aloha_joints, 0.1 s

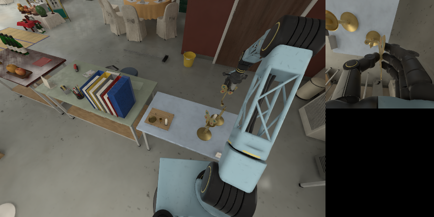R joints 21 45 1 86 0 47 -11, 781 -274 404, 3 0 -100, 98 -17 3, 3, tips 0 -10 172, 30 12 177, 0 16 178, -30 12 177. Torso joints 731. Base. Camera 14 208 1133, 59 4 -81, 7 -100 0
[0.373, 0.792, 0.011, 1.494, -0.001, 0.823, -0.190, 0.02, 0.000, -0.010, 0.172, 0.030, 0.012, 0.177, 0.000, 0.016, 0.178, -0.030, 0.012, 0.177, 0.731, 0.000, 0.000, 0.000]

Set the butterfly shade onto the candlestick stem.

[0.369, 0.798, 0.006, 1.493, -0.007, 0.814, -0.187, 0.00, 0.000, 0.007, 0.163, 0.030, 0.002, 0.173, 0.000, 0.001, 0.172, -0.030, 0.003, 0.173, 0.731, 0.000, 0.000, 0.000]
